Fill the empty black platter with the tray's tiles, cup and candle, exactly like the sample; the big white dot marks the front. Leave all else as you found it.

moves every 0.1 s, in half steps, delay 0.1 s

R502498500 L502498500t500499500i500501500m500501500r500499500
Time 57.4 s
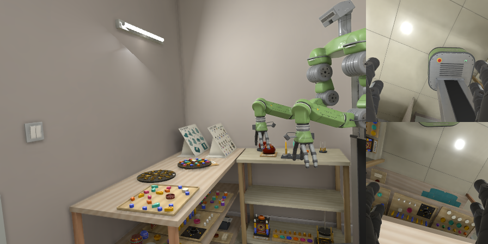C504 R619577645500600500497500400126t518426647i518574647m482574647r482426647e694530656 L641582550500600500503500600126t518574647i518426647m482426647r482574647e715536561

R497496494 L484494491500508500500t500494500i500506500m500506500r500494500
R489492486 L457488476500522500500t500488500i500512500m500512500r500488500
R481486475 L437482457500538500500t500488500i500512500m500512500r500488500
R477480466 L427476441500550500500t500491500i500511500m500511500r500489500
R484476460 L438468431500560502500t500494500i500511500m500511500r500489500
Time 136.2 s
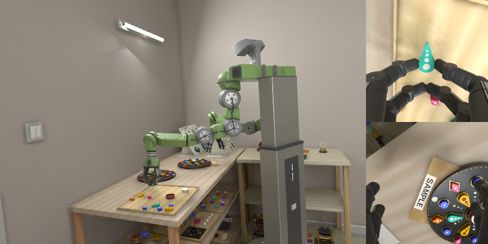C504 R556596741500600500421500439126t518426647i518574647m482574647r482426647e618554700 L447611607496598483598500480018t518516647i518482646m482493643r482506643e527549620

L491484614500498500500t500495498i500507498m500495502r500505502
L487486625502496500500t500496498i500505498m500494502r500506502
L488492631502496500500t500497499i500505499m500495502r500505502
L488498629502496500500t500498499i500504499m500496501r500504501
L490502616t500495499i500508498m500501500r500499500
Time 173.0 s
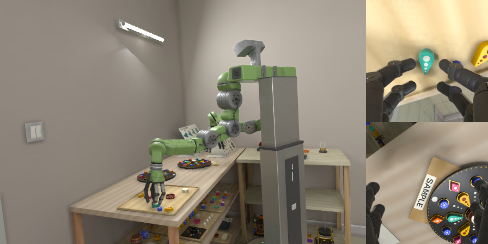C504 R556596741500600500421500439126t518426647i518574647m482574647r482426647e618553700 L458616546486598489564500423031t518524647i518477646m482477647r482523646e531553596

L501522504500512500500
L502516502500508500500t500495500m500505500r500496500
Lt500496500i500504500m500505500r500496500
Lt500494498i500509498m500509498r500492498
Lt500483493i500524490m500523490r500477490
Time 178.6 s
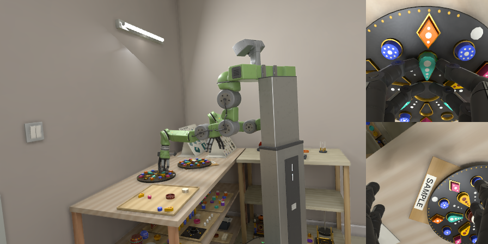C504 R556596741500600500421500439126t518426647i518574647m482574647r482426647e618552700 L456617685484598494536500407024t518520647i518480646m482489644r482512644e531549646

L501474496m500491502r500508502
L502468479m500493502r500506502
L504468458r500504501
L505474432498500500500r500503501
L507482407498502500500
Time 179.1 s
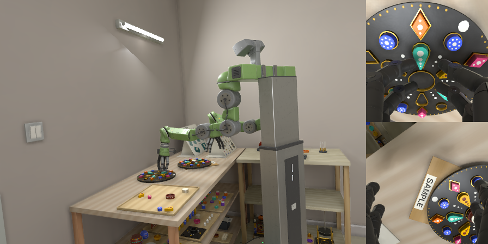C504 R556596742500600500421500439126t518426647i518574647m482574647r482426647e618552700 L456611678483598494536501407030t518523647i518477647m482478646r482521646e534548641

L506488385
L506490373498502502500m500499500
L507492368
L507494368
L505494367498500500500
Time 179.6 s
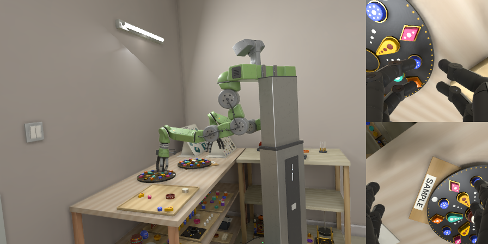C504 R556596741500600500421500439126t518426647i518574647m482574647r482426647e618552700 L458608645482598494534501406030t518523647i518477647m482477646r482522647e544551627

L505496369498502500500
L507496368498502502500
L507496366
L507498366
L505500367496502501500
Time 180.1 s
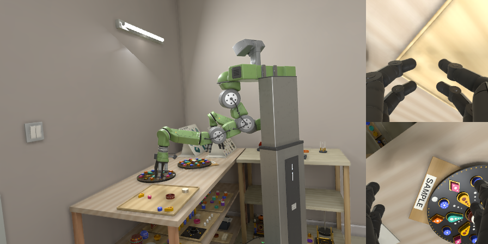C504 R556596741500600500421500439126t518426647i518574647m482574647r482426647e618552700 L459607609481598495533501406030t518523647i518477647m482477646r482522647e547552618

L505502367496502503500
L505504369
L505506367498502502500
L505508367
L505510369
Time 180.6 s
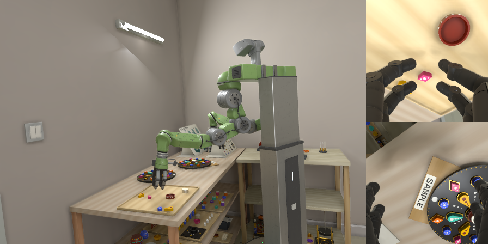C504 R556596741500600500421500439126t518426647i518574647m482574647r482426647e618552700 L460609572479598495531501405030t518523647i518477647m482477646r482522647e542553607

L505512369496500503500
L506514381
L505516397
L503518422498502500500
L502518447
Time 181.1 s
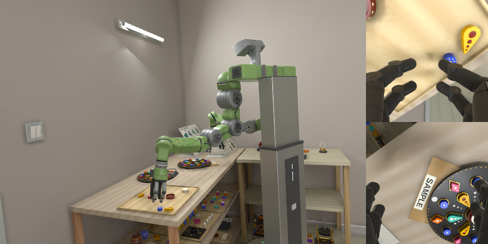C504 R556596741500600500421500439126t518426647i518574647m482574647r482426647e618552700 L462613540479598494530501405030t518523647i518477647m482477646r482522647e534551592

L501510473
L500500492
hold
L502498502498500502500
hold
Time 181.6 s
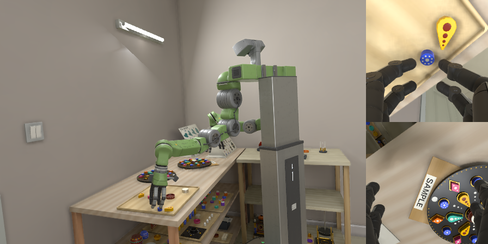C504 R556596742500600500421500439126t518426647i518574647m482574647r482426647e618552700 L462615535479597494530500404030t518523647i518477647m482477646r482522647e534551590

hold
L500506500
L500514500
L500514500
L502510500
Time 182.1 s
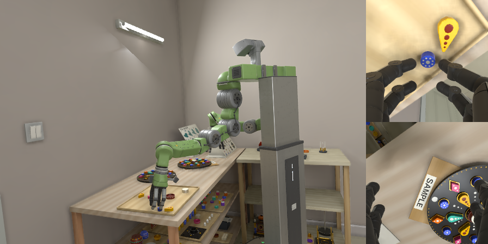C504 R556596741500600500421500439126t518426647i518574647m482574647r482426647e618552700 L461617535478597493530500404030t518523647i518477647m482477646r482522647e533552590

hold
hold
hold
L502498500t500494500i500505500m500504500r500495500
hold
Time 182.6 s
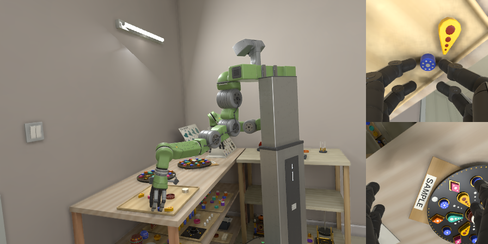C504 R556596741500600500421500439126t518426647i518574647m482574647r482426647e618552700 L461619535478597493529500404028t518522647i518478647m482477646r482522647e533553590

Lt500494500i500506500m500504500r500495500
Li500505500m500505500r500496500
Lt500496499i500506498m500505499r500495499
Lt500488495i500516493m500515494r500485494
L502492500t500482492i500524488m500521490r500478489
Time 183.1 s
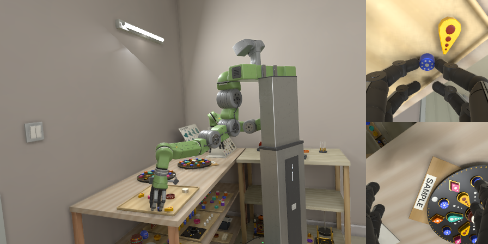C504 R556596741500600500421500439126t518426647i518574647m482574647r482426647e618552700 L461619535478597493529500404018t518517647i518483646m482486645r482513645e533553590

L502478500t500485494i500519492m500514494r500485493
L500468510t500487495i500517494m500506498r500494498
L495464527t500488496i500515495m500503500r500497500
L487470551t500490496i500513495m500501500r500499500
L480480575t500492497i500512496m500499500r500500501
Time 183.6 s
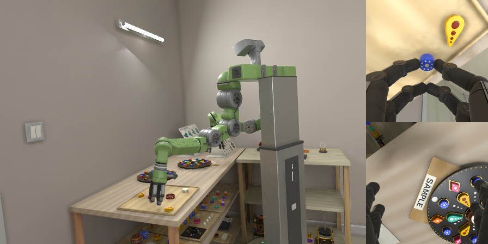C504 R556596741500600500421500439126t518426647i518574647m482574647r482426647e618552700 L459611541478597493530500404017t518516647i518483646m482493643r482506643e534551594

L475486594t500494498i500509497m500497501r500503501
L471488612t500495498i500507498m500495502r500504502
L468492620t500496499i500505499m500495502r500505502
L469494622i500504499m500495502r500505502
L468492620t500496499r500504501
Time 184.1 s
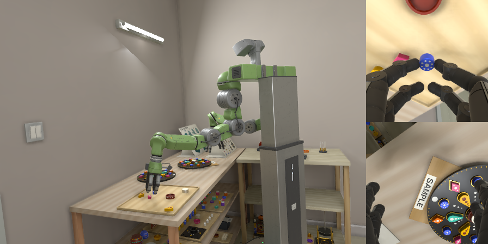C504 R556596742500600500421500439126t518426647i518574647m482574647r482426647e618552700 L450609575478597493530499405018t518516647i518482647m482487645r482511645e536552607

L466494621502500500500t500497499i500504499m500497501
L468496620r500503501
L468496620i500504499r500502500
L468496620t500496499r500500499
L467498623i500506498m500501499r500498499
